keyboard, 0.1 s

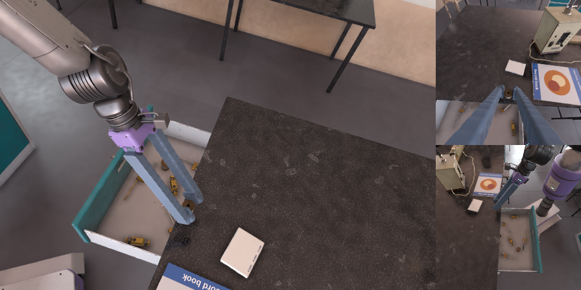R 17 709 324, 44 88 -15, -34 1 -94, 31. Camera 1703, 11 80 60, 99 -13 0

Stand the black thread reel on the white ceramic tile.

> d20 r1 s12 x10
